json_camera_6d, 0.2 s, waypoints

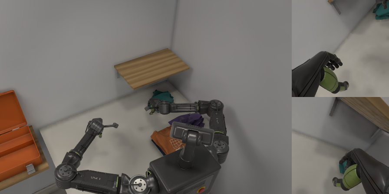R 26 83 1797, -26 53 81, -20 -85 50, 28, tips 15 17 124, 15 76 125, 6 43 74, -10 40 66, -21 39 59. L -271 203 1589, -7 65 76, 18 76 -63, 50, tips 15 -14 125, 21 -79 125, 4 -80 125, -13 -79 122, -27 -82 109. Base. Camera 1429, 5 -72 -70
{"right": {"position": [0.026, 0.083, 1.797], "rotation": [-0.945, 0.029, -0.326, -0.196, -0.846, 0.495], "gripper": 0.028, "thumb": [0.015, 0.017, 0.124], "index": [0.015, 0.076, 0.125], "middle": [0.006, 0.043, 0.074], "ring": [-0.010, 0.040, 0.066], "little": [-0.021, 0.039, 0.059]}, "left": {"position": [-0.271, 0.203, 1.589], "rotation": [0.982, -0.093, 0.164, 0.177, 0.756, -0.631], "gripper": 0.050, "thumb": [0.015, -0.014, 0.125], "index": [0.021, -0.079, 0.125], "middle": [0.004, -0.080, 0.125], "ring": [-0.013, -0.079, 0.122], "little": [-0.027, -0.082, 0.109]}, "base": [0.000, 0.000, 0.000]}

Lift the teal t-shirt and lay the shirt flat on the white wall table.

{"right": {"position": [0.058, 0.068, 1.827], "rotation": [-0.940, -0.235, -0.246, 0.062, -0.830, 0.555], "gripper": 0.028, "thumb": [0.015, 0.017, 0.124], "index": [0.016, 0.077, 0.125], "middle": [0.006, 0.044, 0.074], "ring": [-0.010, 0.040, 0.067], "little": [-0.021, 0.039, 0.059]}, "left": {"position": [-0.271, 0.203, 1.589], "rotation": [0.981, -0.103, 0.166, 0.186, 0.757, -0.627], "gripper": 0.050, "thumb": [0.015, -0.014, 0.125], "index": [0.021, -0.081, 0.125], "middle": [0.004, -0.080, 0.126], "ring": [-0.013, -0.079, 0.122], "little": [-0.027, -0.082, 0.109]}, "base": [0.000, 0.000, 0.000]}
